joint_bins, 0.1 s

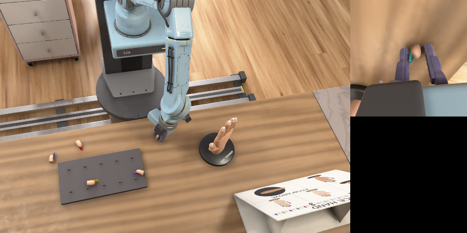R joints -15 49 -15 97 -14 33 63, 630 6 20, 14 -23 -96, -87 -49 -1, 24. Torso joints 497. Base. Camera 1141 -174 1129, -46 20 -87, 23 97 10

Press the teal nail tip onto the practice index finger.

128 128 128 128 128 128 128 86 128 128 128 128
